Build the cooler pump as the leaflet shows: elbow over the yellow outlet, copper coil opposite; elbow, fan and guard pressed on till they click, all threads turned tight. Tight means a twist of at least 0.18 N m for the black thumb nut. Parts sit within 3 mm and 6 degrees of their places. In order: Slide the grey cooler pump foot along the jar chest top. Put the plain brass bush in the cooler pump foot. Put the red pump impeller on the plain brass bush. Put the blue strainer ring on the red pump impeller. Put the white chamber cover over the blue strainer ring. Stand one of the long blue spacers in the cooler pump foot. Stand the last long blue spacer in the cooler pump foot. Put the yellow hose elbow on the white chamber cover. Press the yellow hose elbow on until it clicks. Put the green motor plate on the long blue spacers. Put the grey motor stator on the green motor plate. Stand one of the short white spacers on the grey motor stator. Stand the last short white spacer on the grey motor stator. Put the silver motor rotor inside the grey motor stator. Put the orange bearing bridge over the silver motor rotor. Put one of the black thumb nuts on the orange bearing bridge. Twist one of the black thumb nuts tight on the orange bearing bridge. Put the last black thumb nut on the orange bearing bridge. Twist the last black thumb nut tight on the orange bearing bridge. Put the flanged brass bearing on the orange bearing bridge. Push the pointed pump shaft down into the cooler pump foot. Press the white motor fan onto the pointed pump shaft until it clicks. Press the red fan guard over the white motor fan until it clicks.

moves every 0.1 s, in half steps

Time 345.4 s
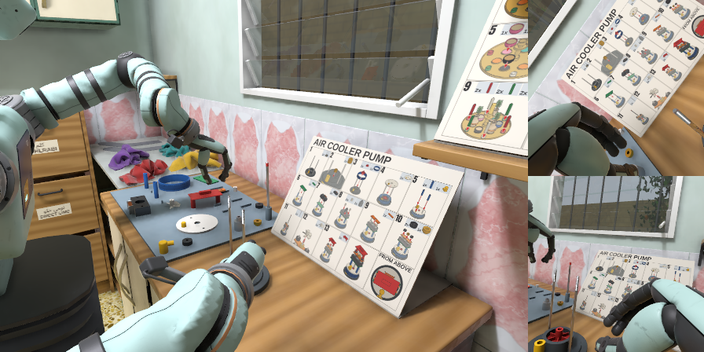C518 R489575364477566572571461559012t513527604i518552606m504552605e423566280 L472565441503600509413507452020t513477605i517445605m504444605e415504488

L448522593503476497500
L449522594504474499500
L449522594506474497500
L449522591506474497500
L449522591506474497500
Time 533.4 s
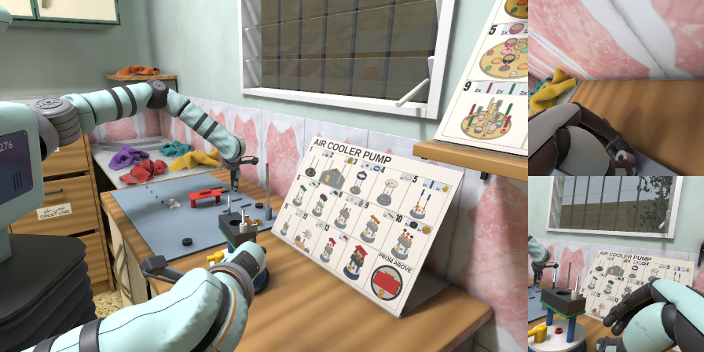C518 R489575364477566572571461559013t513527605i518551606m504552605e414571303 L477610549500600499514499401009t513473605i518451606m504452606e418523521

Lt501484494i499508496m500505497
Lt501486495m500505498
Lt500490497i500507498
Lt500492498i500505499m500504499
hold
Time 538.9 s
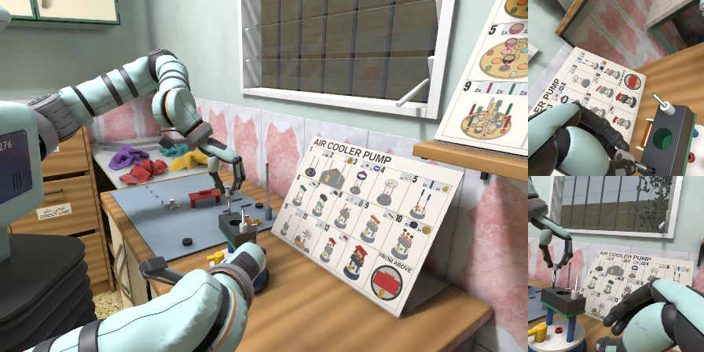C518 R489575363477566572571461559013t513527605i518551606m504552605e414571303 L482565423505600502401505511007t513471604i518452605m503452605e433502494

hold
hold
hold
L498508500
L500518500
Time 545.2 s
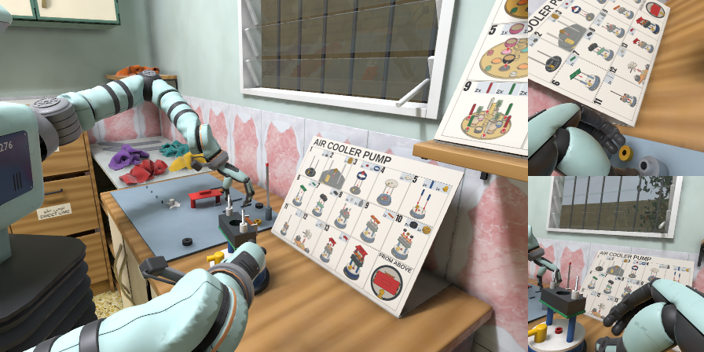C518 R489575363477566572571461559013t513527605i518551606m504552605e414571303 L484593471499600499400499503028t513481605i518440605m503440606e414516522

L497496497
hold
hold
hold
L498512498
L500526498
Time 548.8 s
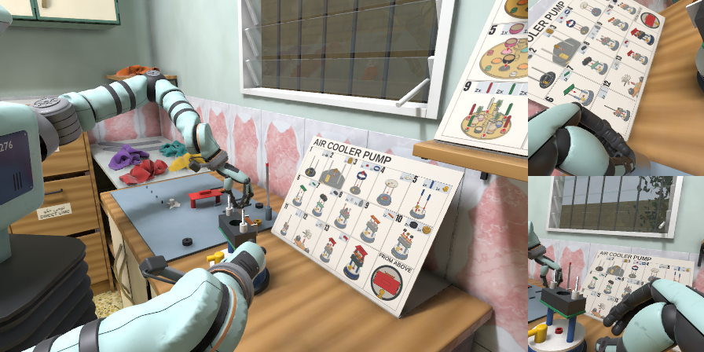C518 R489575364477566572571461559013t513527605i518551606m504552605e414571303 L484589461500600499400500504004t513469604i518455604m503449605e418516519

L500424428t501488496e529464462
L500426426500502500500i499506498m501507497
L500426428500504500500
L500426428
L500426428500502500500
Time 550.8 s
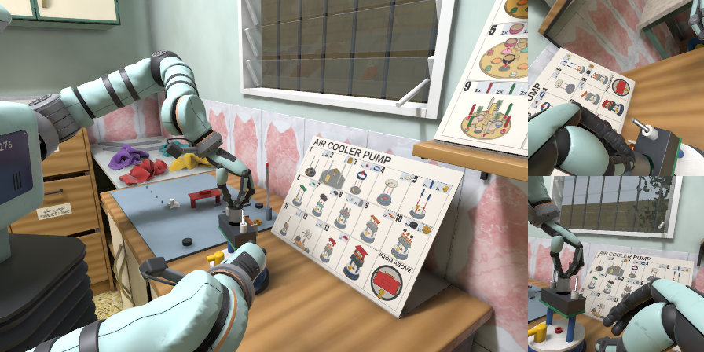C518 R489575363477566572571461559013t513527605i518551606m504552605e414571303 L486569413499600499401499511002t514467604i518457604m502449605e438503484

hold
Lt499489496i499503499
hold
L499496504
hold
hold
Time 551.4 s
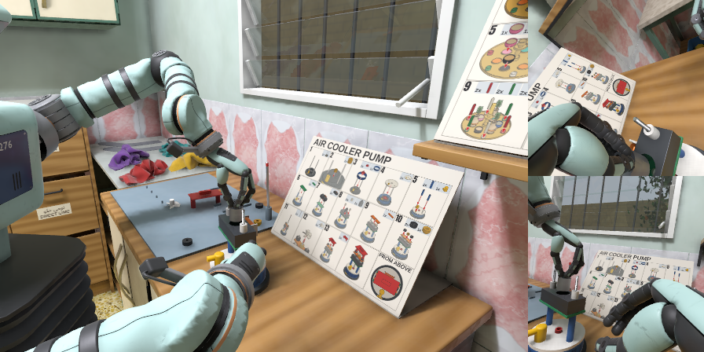C518 R489575363477566572571461559013t513527605i518551606m504552605e414571303 L486569413499600498401499511002t513467604i518457605m502449605e438503484

hold
L496496499502500498500
L497498495505500495500
L495500495505500495500
L495502495505500497500
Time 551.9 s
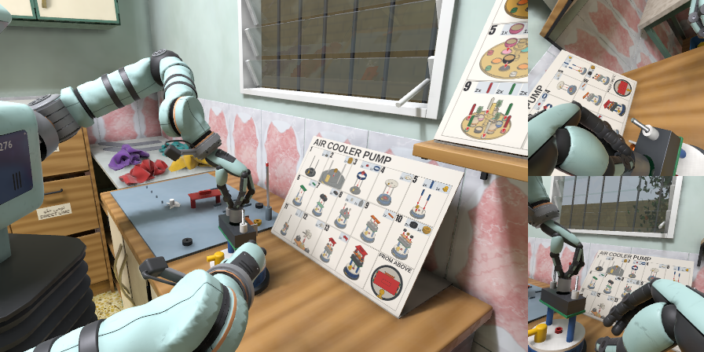C518 R489575363477566572571461559013t513527605i518551606m504552605e414571303 L486569412502600501401501511002t513467604i518457605m502449605e439503483

L498502498
L500500502
L497500503
L493498503t498489496m502510495
L494498501
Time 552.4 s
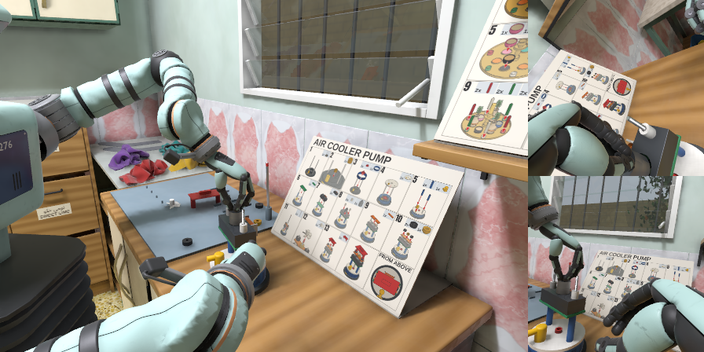C518 R489575363477566572571461559013t513527605i518551606m504552605e414571303 L486570412502600503401502511002t513468604i518457605m503449605e439503482

L497498497
L498498498
L500498500
L502498502i500502499m500509496
L499500504
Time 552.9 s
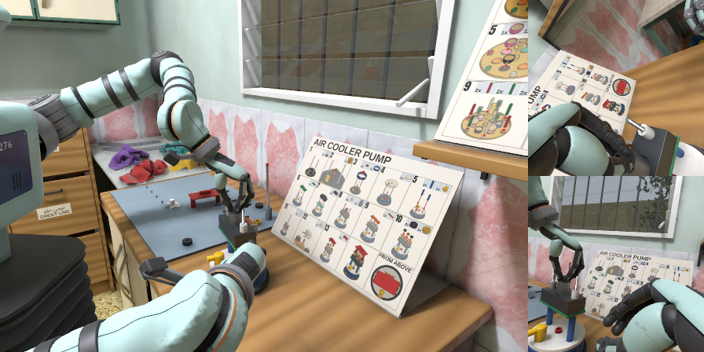C518 R489575363477566572571461559013t513527605i518551606m504552605e414571303 L486570412502600503401502511003t512468604i518457605m504449605e439504482

L497502503t500488496m500510495
L496504501
hold
hold
hold
hold
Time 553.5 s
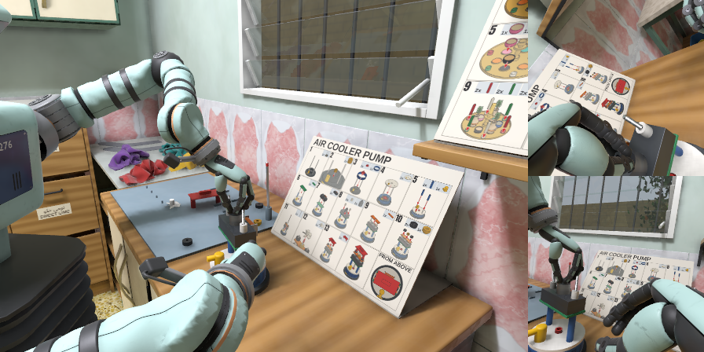C518 R489575363477566572571461559013t513527605i518551606m504552605e414571303 L486572412502600503401502511003t513468604i518457604m504449605e439504482

L498508502
L497518503
L499522504
L498520502
L498512502
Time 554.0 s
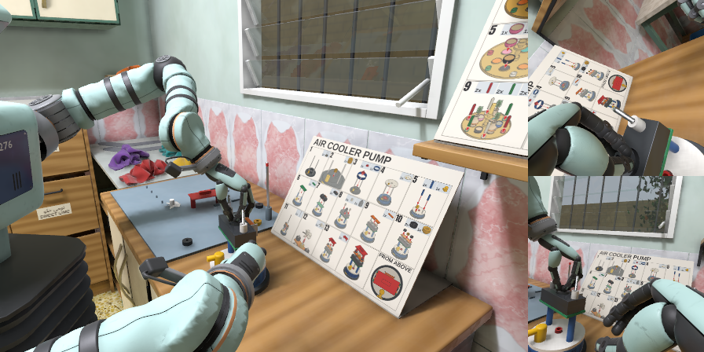C518 R489575363477566572571461559013t513527605i518551606m504552605e414571303 L486577412502600503401502511003t513468604i518457604m504449605e441507481

hold
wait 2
Lt500491497i500501500m500508497
Lt500497499m500503499
Lt500501500i500499500m500499500
Lt500501500
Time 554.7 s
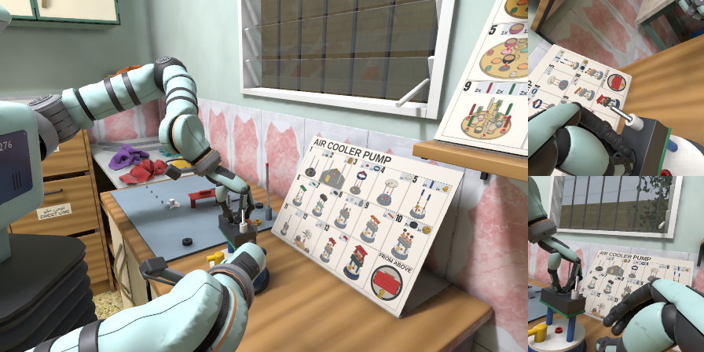C518 R489575363477566572571461559013t513527605i518551606m504552605e414571303 L486577412502600503401502511004t513469605i518457605m503448605e441507481

Lt500502500i500498500m500498500
Lt500503500i500497500m500498500
Lt500508500i500491500m500495500
Lt500513500i500485500m500491500
Lt500514500m500494500
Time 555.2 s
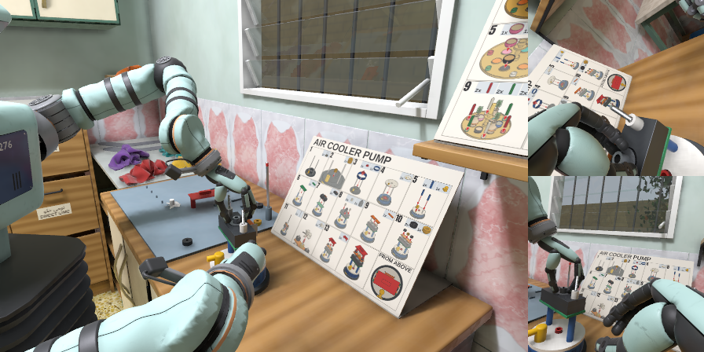C518 R489575363477566572571461559013t513527605i518551606m504552605e414571303 L486577412502600503401502511022t513477604i518445605m503440605e441507481

Lt500511500i500493501m500498500
Lt500504500m500502500
Lt500498500
Lt500496500
hold
Li499501500
L498496502
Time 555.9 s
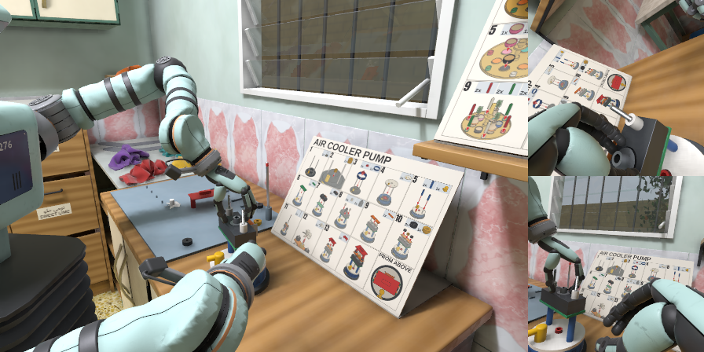C518 R489575363477566572571461559013t513527605i518551606m504552605e414571303 L486577412502600503401502511027t513481604i518441606m503441605e441507481

L498488502
L498480502
L498484502
Li500499500
hold
hold
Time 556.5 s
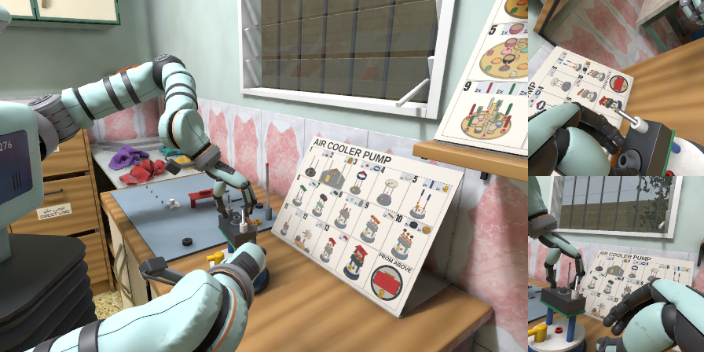C518 R489575363477566572571461559013t513527605i518551606m504552605e414571303 L486575412502600503401502511027t513480604i517441606m503441605e440506482

Li500498500m500501500
Lt500507501i500491501m500508495
Lt500518501i498481501m501517482
Lt500526500i496476499m502521467
Lt500524498i496479497m502513465
Lm501504478
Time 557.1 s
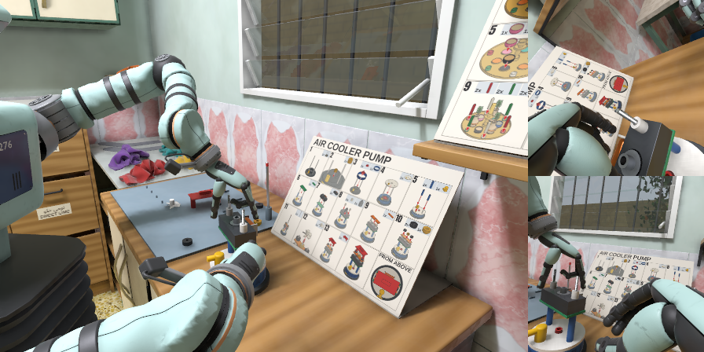C518 R489575363477566572571461559013t513527605i518551606m504552605e414571303 L486575412502600503401502511056t513507604i514414605m505463569e440506482

Lm500501491
Lm500500496
hold
L496488507t500495501i499509499m500500498
R495494503 L494472519500502500500t500491500i499515492
L490476545498510502500t500488496i500515489
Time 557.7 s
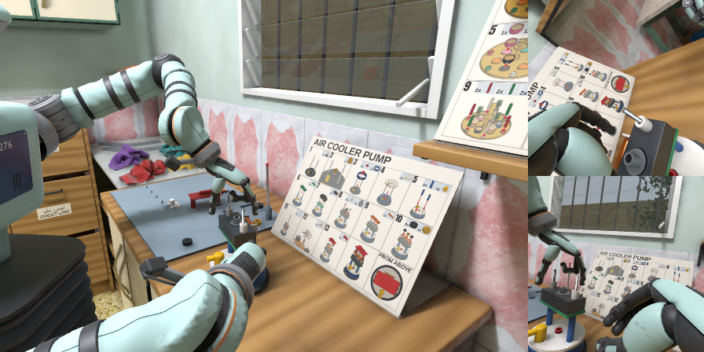C518 R489575363477566572571461559013t513527605i518551606m504552605e414571303 L485572414502600503401502511051t513506604i512421603m505463563e439505484

L485498576495518503500t500487488i501511488e466510585
L482514598493522505500t500489487i500503494e451520606
L482520605493524505500t500490490i500504497e444528602
L482522605493524505500t500496496e435528596
L481520602492524506500t500496499i500503500e430520583
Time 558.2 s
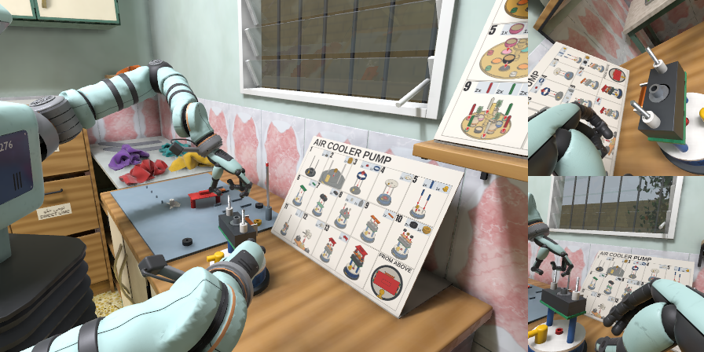C518 R489575364477566572571461559013t513527605i518551606m504552605e414571302 L481576439499600496405500532028t513489591i513433591m505463563e425510510

L479520602492524506500i500504500m500500499
L479520600493524505500t500499500i500501500
L479520600493524505500
L477520601495524505500
L475520601495524505500m500500501
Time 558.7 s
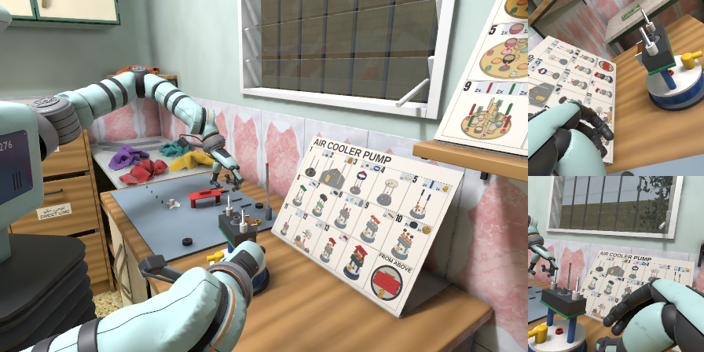C518 R489575364477566572571461559013t513527605i518551606m504552605e414571303 L476582467493599490415499552026t513487591i513434591m505463562e404514527

L473520599495526505500
R498498500 L472520596496526507500
L470520596496526507500
L468520595496524507500
L466518595496524507500
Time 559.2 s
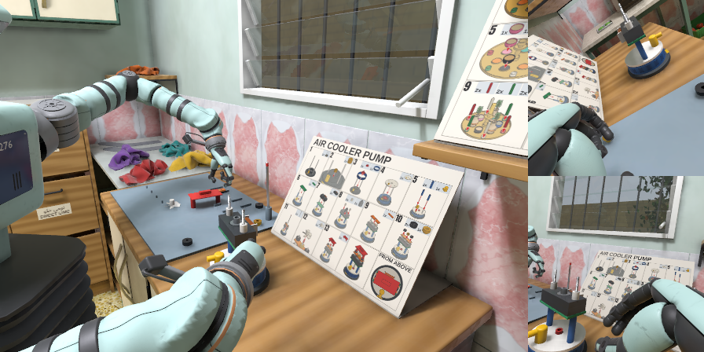C518 R489575364477566572571461559013t513527605i518551606m504552605e414571303 L468589495484598488429497570026t513487591i513434591m505463563e394517532

L472516580496522507500
L479512557499516506500e501526506
L483508539499512504500e493542511
L483506537499510504500e491544510
L483506539499508504500e494544509
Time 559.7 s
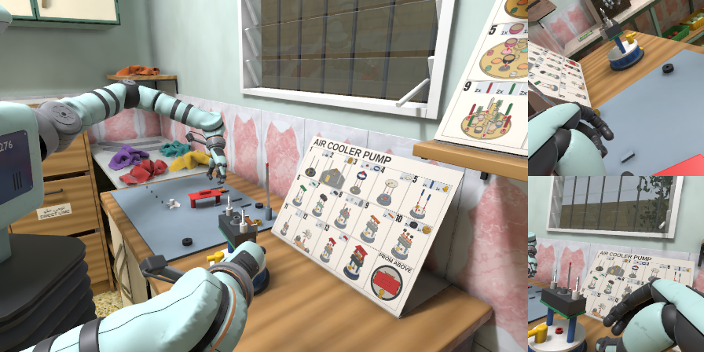C518 R489575364477566572571461559013t513527605i518551606m504552605e414571303 L462592511478597488441496580026t513487591i513434591m505463563e392524534

L478510552499512504500e496556509
Re502500502 L471516575499520506500e498574508
L465518592498522508500e506584501
Re502494500 L462520596496522507500e520582492
L469526575499520506500e530570486
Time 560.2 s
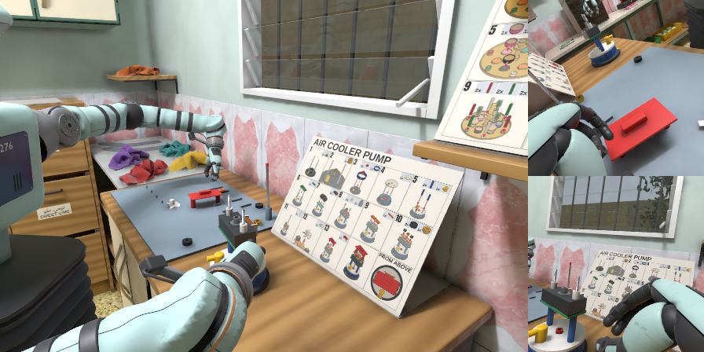C518 R489575364477566572571461559013t513527605i518551606m504552605e414571302 L454597533472595489455497589026t513487591i513434591m505463563e392543535

L478532542501514506500e528552484
L488528516e521534488
Le512518492
L500496498502502500500
hold
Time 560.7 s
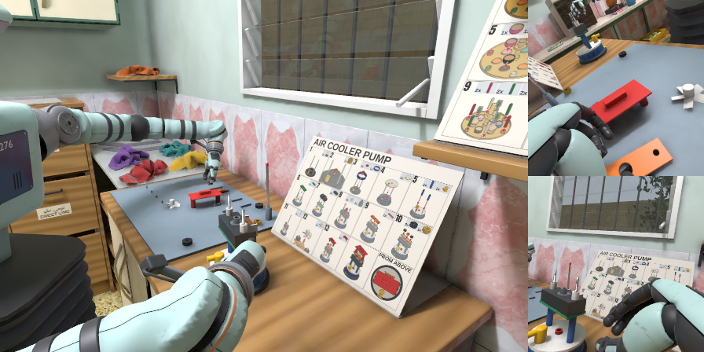C518 R489575364477566572571461559013t513527605i518551606m504552605e414570302 L452602539469595491461496592026t513487591i513434591m505463563e395550533

L497498497
hold
hold
hold
hold
R497496495 L497494495
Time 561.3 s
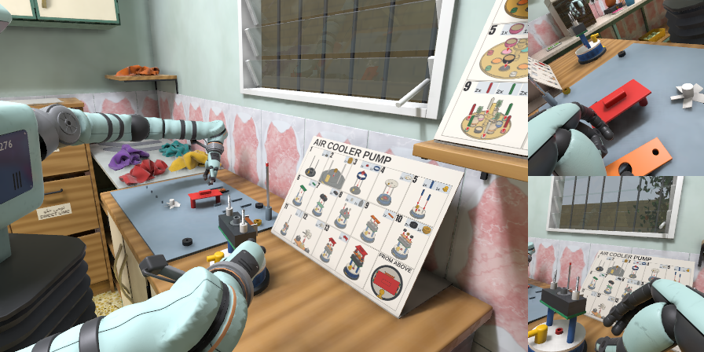C518 R489575364477566572571461559013t513527605i518551606m504552605e414570302 L452603539468594491461496592026t513487591i513434591m505463563e395550533

hold
L499496496
R497498497
hold
L497500497
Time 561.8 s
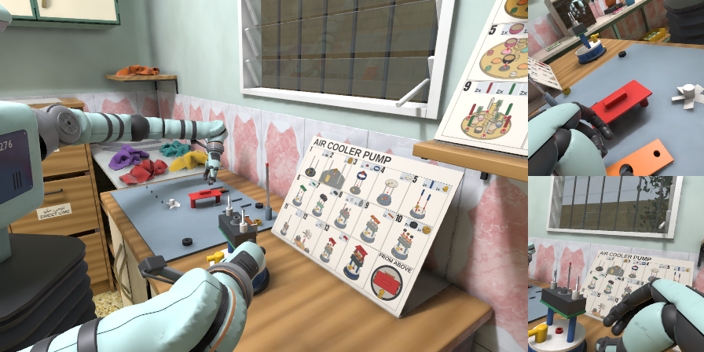C518 R489575363477566572571461559013t513527605i518551606m504552605e414570302 L452603539468594491461496592026t513487591i513434591m505463563e395550533

L499512496500506498500
L503526495499510496500e518534486
L503532495499508496500
L501534494500504498500
L499532496
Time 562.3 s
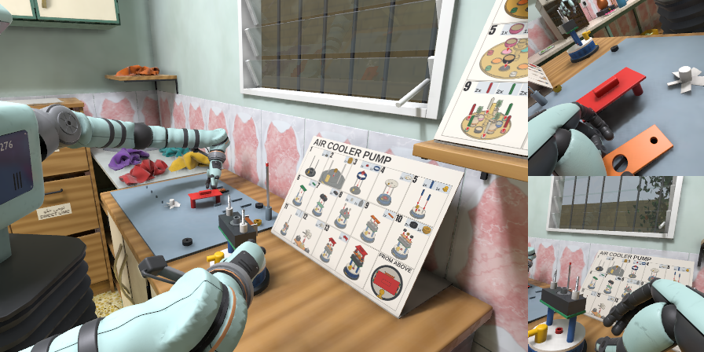C518 R489575363477566572571461559013t513527605i518551606m504552605e414570302 L453611538470595492466497594026t513487591i513434591m505463563e398557530

L497528497
hold
L498500498
hold
Lt500497500i500503500
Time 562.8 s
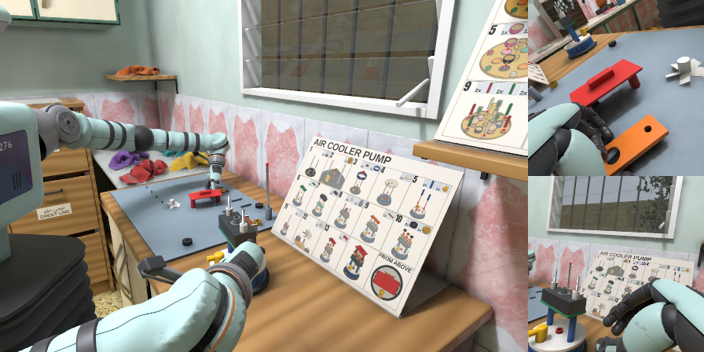C518 R489575363477566572571461559013t513527605i518551606m504552605e414570302 L453614538470595493466497594026t513488591i513434591m505463562e399559529

Lt501495500i501505500
L496498499
Li501505500
Li500505500
Lt499503499i500505500
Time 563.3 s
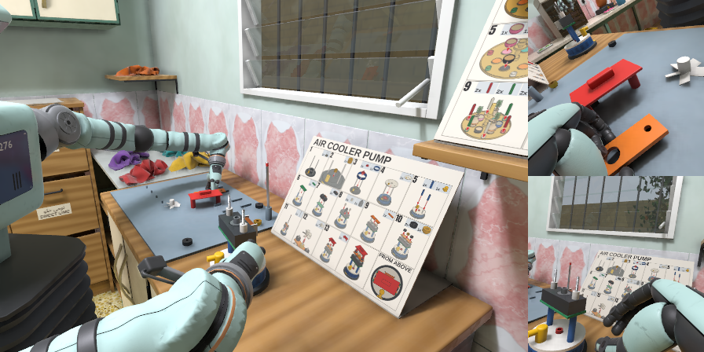C518 R489575363477566572571461559013t513527605i518551606m504552605e414570302 L453614538470595493466497594019t514484591i514442591m505463562e399559529

Li500505500
Li501505500
Lt500501500i500501499
Lt500497500i500502498m500500499
Lt501494499i501504497m500500497
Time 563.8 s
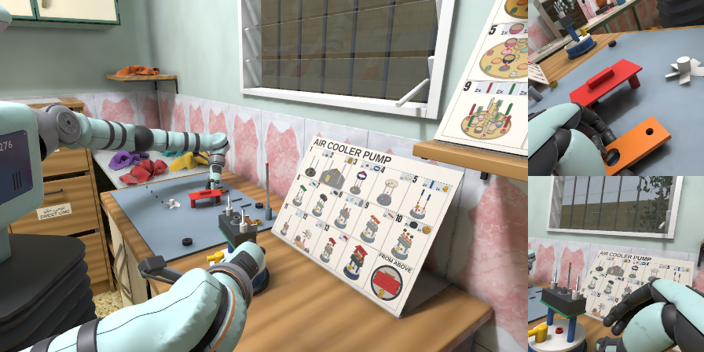C518 R489575363477566572571461559013t513527605i518551606m504552605e414570302 L453614538470595493466497594018t513485590i515445591m505463562e399559529

Lt501493499i501505498
Lt500493499i501507498m500500497
Li501506499m500500497
hold
Li501505499m500500497
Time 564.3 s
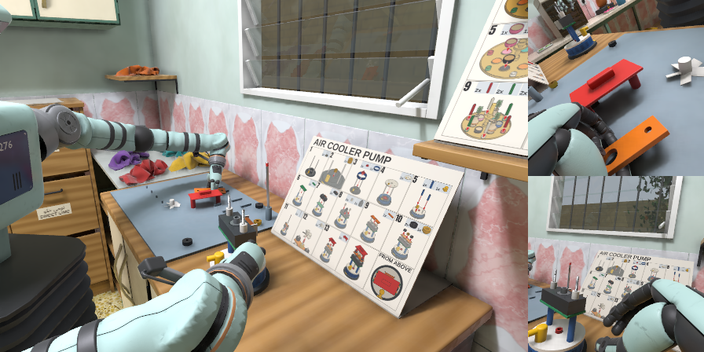C518 R489575363477566572571461559013t513527605i518551606m504552605e414570302 L453614538470595493466497594009t514478589i515448590m505463557e399559529

Lt501496499i501507498
L496496499i501508498m500500498
Lt501496499m500500498
Lt501496499i501508497
Lm500499498
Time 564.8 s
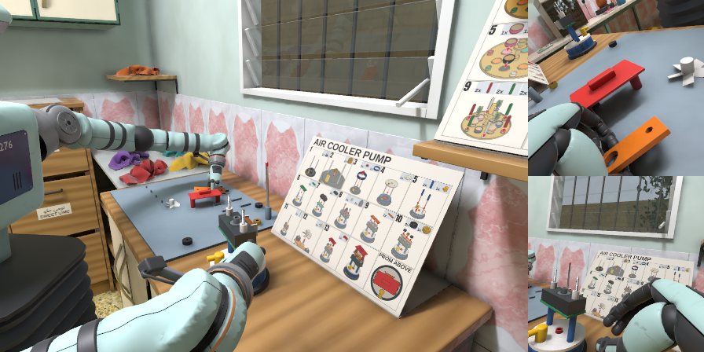C518 R489575363477566572571461559013t513527605i518551606m504552605e414570302 L453614537470595493466497594002t515473588i516453590m505463554e399559529

Lt500497500i501507498
Lt500502502i500501499m500500501
Lt499508502i499490501m500500505
Lt499512501i498482500m500500506
Lt499512502i498482501m500500507
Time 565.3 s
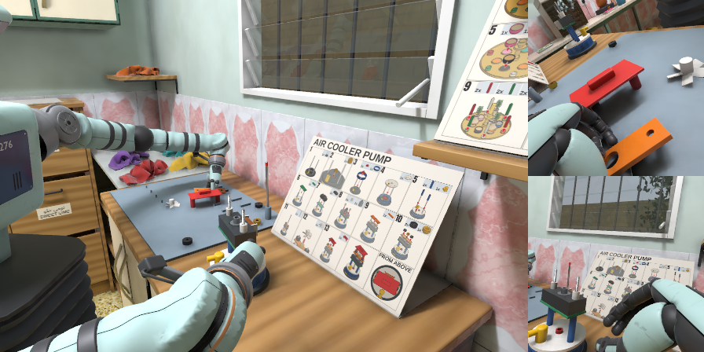C518 R489575364477566572571461559013t513527605i518551606m504552605e414570302 L453614538470595493466497594016t514481590i514441591m505463558e399559529

L498496498t499509501i498489500
Lt499505500i499496500m500500503
hold
hold
hold
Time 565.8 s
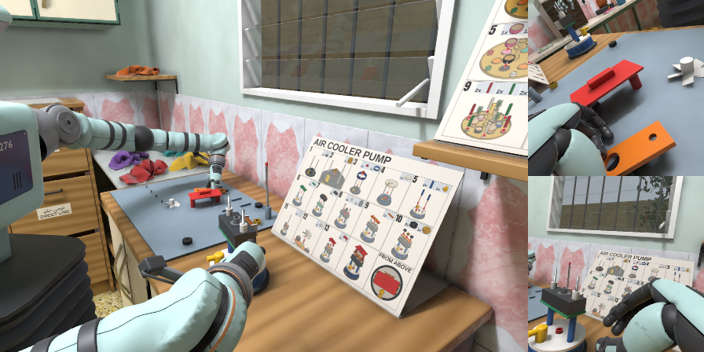C518 R489575363477566572571461559013t513527605i518551606m504552605e414570302 L453614538470595493466497594026t513487591i513435591m505463562e399559529

L496480499
L496464501
L496448499500500502500
L496440499
L496460499502498502500
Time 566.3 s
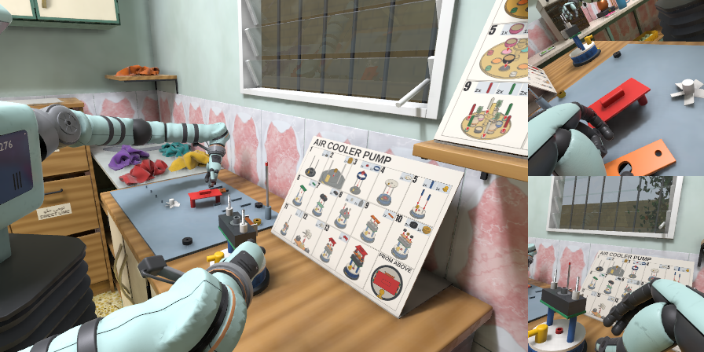C518 R489575363477566572571461559013t513527605i518551606m504552605e414570302 L453604538469595493466496594026t513487591i513434591m505463562e397554531

hold
hold
hold
hold
hold
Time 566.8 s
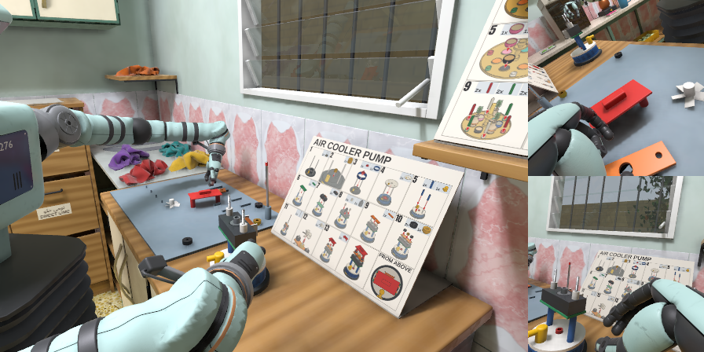C518 R489575363477566572571461559013t513527605i518551606m504552605e414570302 L453603538468595493465496594026t513487591i513434591m505463562e397553532

L497502495500508500500
L499512496498516498500
L501522496498516498500
L499528494500514498500
L499534496
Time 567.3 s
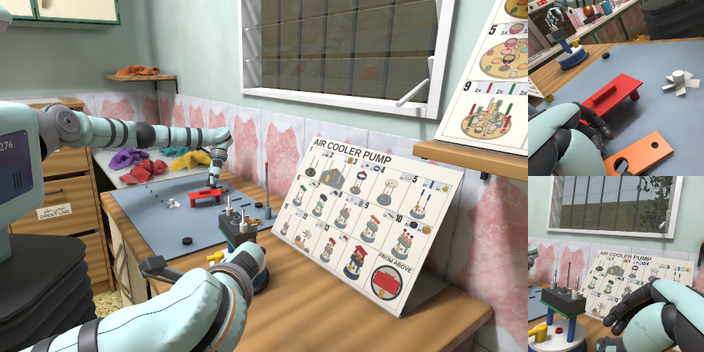C518 R489575363477566572571461559013t513527605i518551606m504552605e414570302 L453610538469595496477497597026t513487590i513434591m505463562e401556529

L497536497
L497522497
hold
hold
L497496497500502500500t500498500i500503500
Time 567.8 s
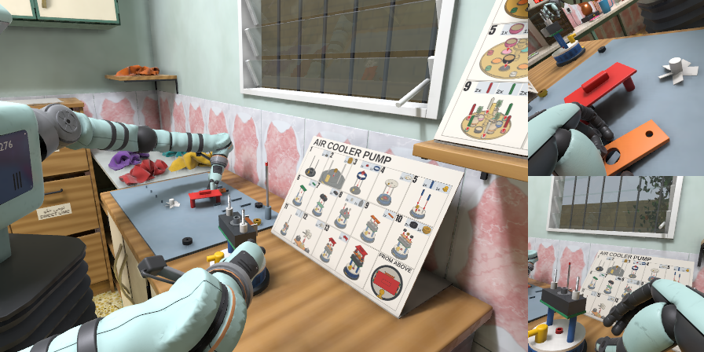C518 R489575363477566572571461559013t513527605i518551606m504552605e414570302 L453614538469595496477497597026t513487591i513434591m505463562e402559528

Lt501495500i501505500
L498496498
Li501505500
Li500505500
Lt500499500i500505500
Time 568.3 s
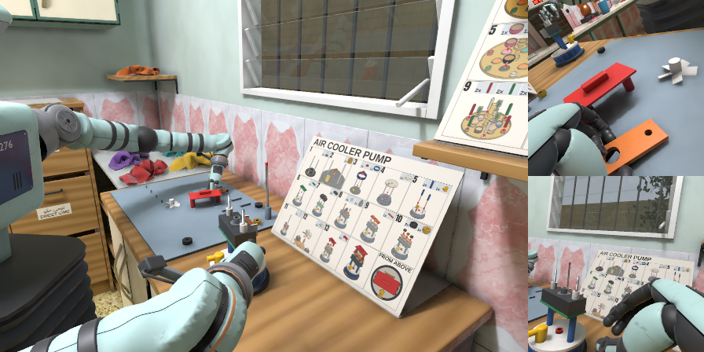C518 R489575363477566572571461559013t513527605i518551606m504552605e414570302 L453614538469595496478497597018t514482591i514442592m505463562e403559527

Lt500498500i500503500
Lt500499499
Lt500496499i501504498m500500498
Lt500494498i501506497m500500497
hold
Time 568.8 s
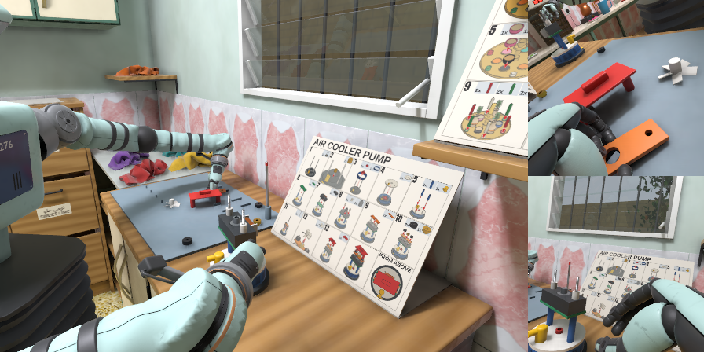C518 R489575363477566572571461559013t513527605i518551606m504552605e414570302 L453614538469595496478497597015t514481590i514443591m505463560e403559527

Lt501493498i501508498m500500497
hold
Lm500500497
hold
hold
L496492499m500500498
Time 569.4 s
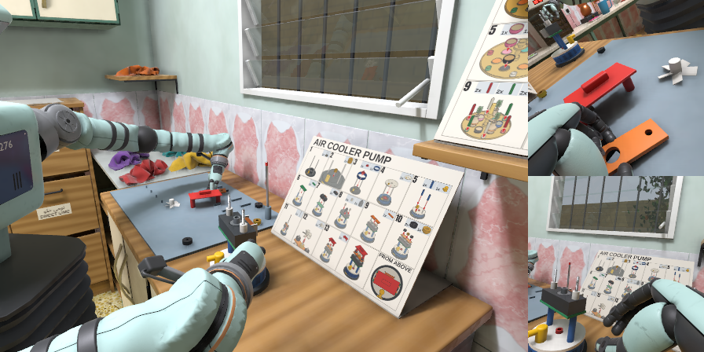C518 R489575363477566572571461559013t513527605i518551606m504552605e414570302 L453614538469595496478497597015t514480590i514443592m505463556e403559527

L496488499
L498486498
L498482498m500499498
L499468496
L500448492
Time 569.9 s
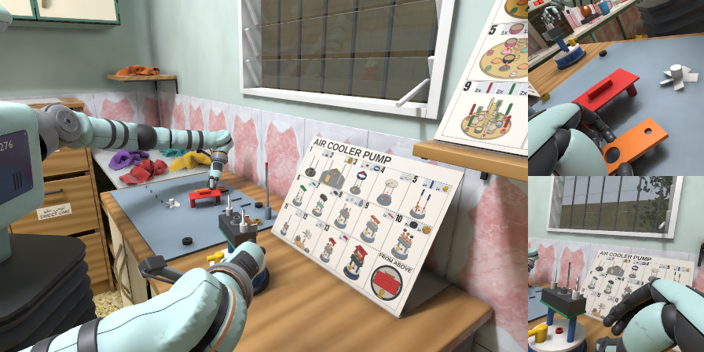C518 R489575363477566572571461559013t513527605i518551606m504552605e414570302 L453610538469595496478497597015t514480591i514443592m505462553e402557529

L505430477
L513424460500498500500
L513446460500488500500
L511474470498478500500
L507488477498470500500
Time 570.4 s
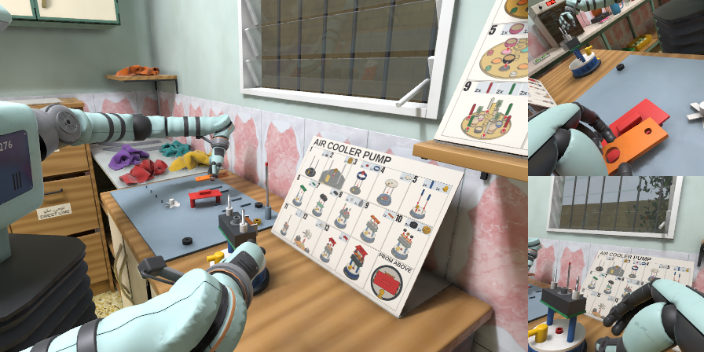C518 R489575363477566572571461559013t513527605i518551606m504552605e414570302 L456596530469595495472496596015t514480591i514443592m505462553e397550532

L507492477498464500500
L509496471500464500500
L512498466500464500500
L516500458498464500500
L517502455498464500500
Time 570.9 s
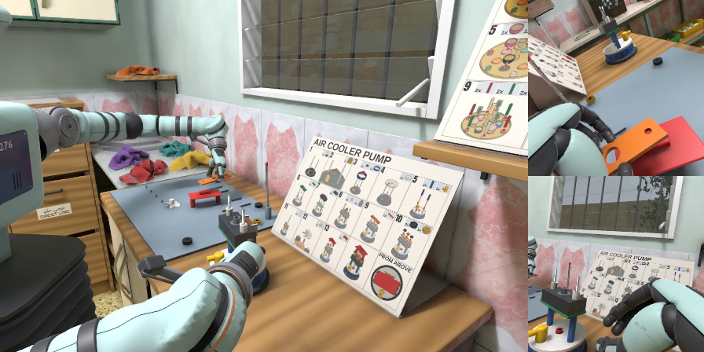C518 R489575363477566572571461559013t513527605i518551606m504552605e414570302 L460596521473595484440496580015t514480590i514443592m505462553e389549535

L519504451498462498500
L519504451500462498500
L517502453500464500500
L517504451500464500500t499495498i502509496
L519504451500464500500
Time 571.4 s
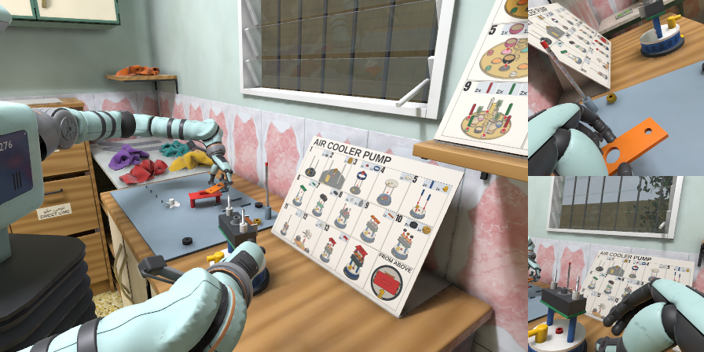C518 R489575363477566572571461559013t513527605i518551606m504552605e414570302 L466598508479595476416495554015t514480590i514443592m505462553e385548536

L519504451498464498500
L517504451498462498500
L517504451500462498500
L517504451500464498500
L518502449500464500500
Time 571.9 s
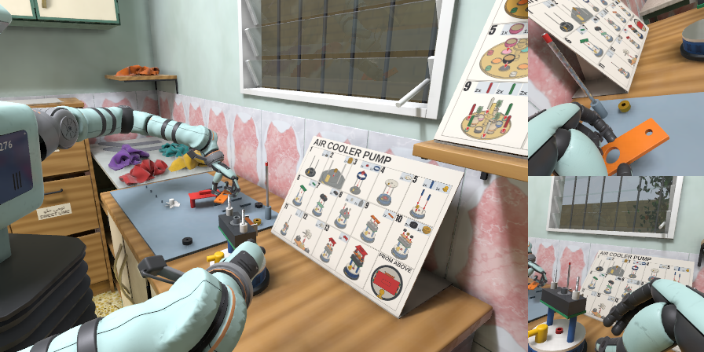C518 R489575363477566572571461559013t513527605i518551606m504552605e414570302 L472600494489595470403496522015t514480591i515443592m505462553e386544536

L518502449500464500500
L519502451500464498500
L519504451498464498500
L517504451498464500500
L517502451500464500500
